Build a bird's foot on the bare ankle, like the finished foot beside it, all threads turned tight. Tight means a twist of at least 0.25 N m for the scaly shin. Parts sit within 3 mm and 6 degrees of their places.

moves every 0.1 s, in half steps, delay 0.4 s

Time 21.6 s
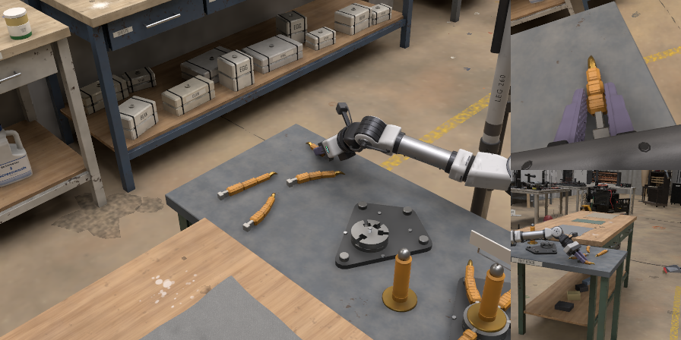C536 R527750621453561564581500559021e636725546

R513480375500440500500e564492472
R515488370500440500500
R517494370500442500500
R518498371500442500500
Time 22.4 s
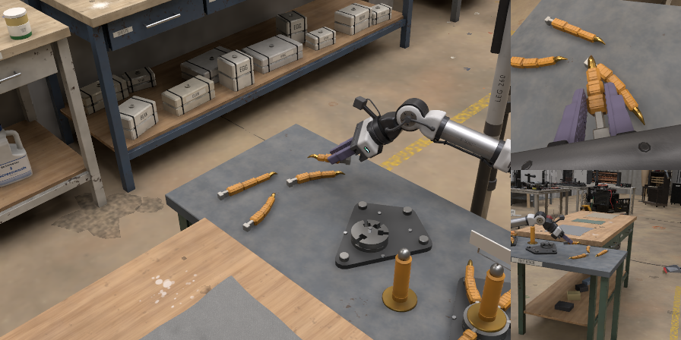C536 R531732579423561518523500597021e657715533

R524510371500446500500
R525512375499448498500
R524512393499456498500
R517514415500464500500
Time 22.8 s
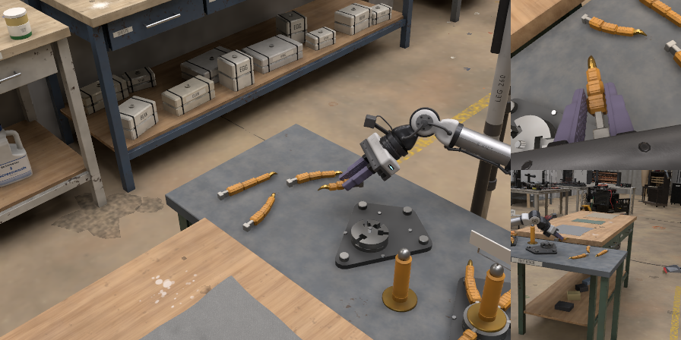C536 R535733551422561485481500598021e664718532

R513512437500474500500e496496500
R508508459500484500500
R505504479500492500500
hold
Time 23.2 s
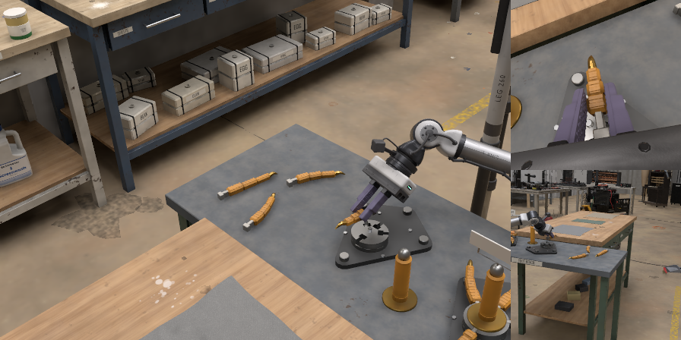C536 R540735525433561458446500584021e665720532

R500500500
hold
hold
R498502501
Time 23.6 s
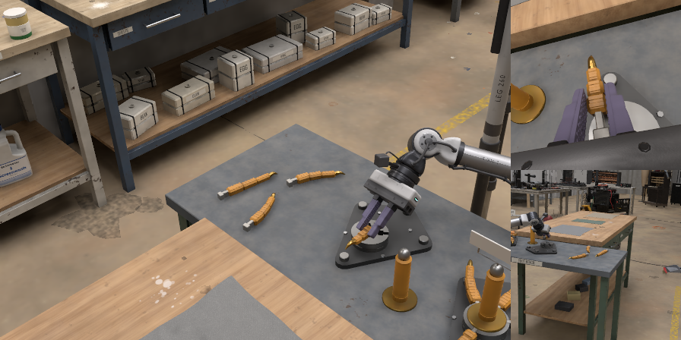C536 R542737515440561449435500576021e664719532

R494504500
R489504500
R489504500499498498500
R492504501
R492506501
R489506500
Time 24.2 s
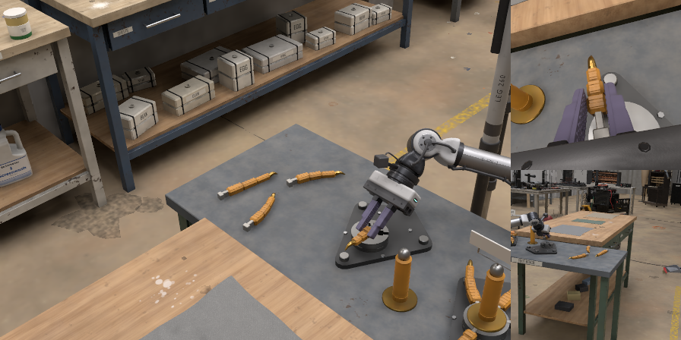C536 R541737515440561449435500576021e664720532

R489506500
R490506502
R492506501500498500500
R491506499
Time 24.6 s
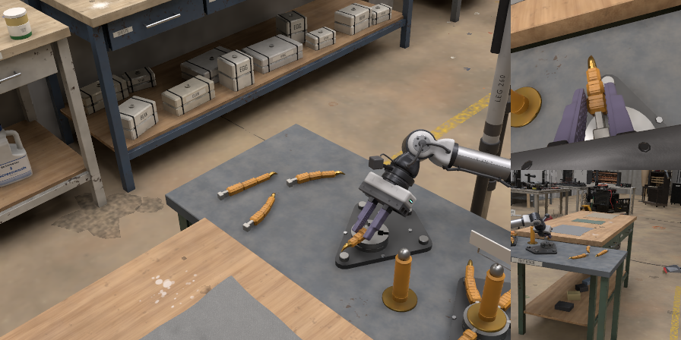C536 R539738515441561448434500575021e662719533

R491508499
R492508501
R494508500
R494508500
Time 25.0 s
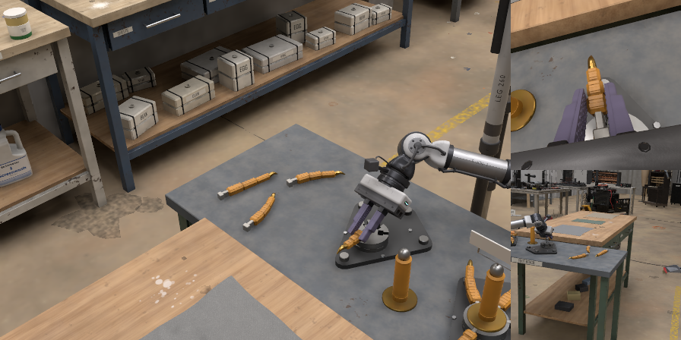C536 R537740515441561448434500575021e659720533

R496508500
R498506501
R497504503
hold
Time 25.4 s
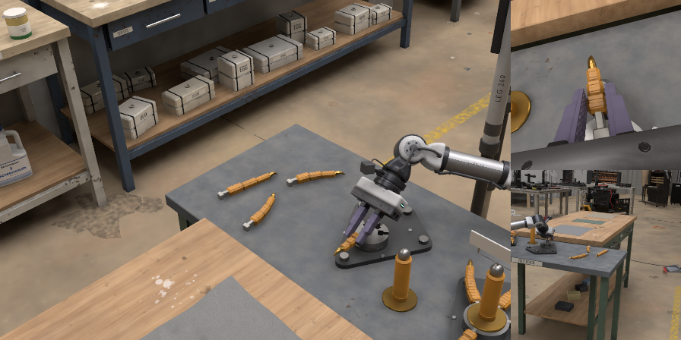C536 R535741515441561448434500575021e658720534

hold
R503502497
R503502497
R502504499
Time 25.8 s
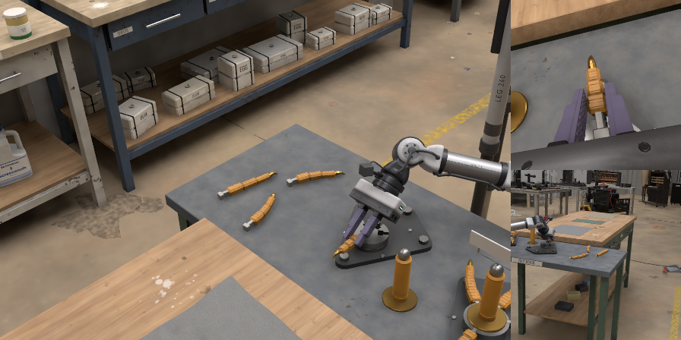C536 R534742515441561447434500575021e657721534

R500508500
R500512500
R500516500
R501510502
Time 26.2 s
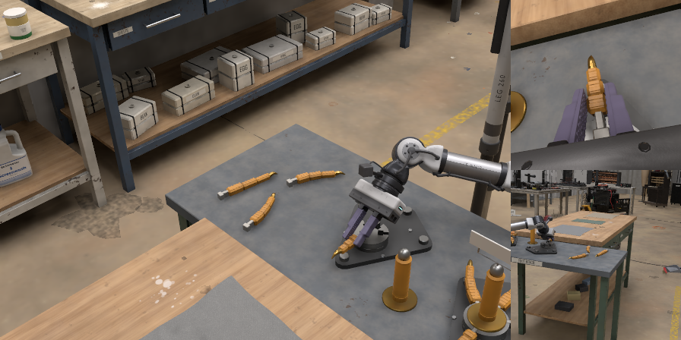C536 R534743515441561448434500575021e657721534

R502508499
R502510499
hold
hold
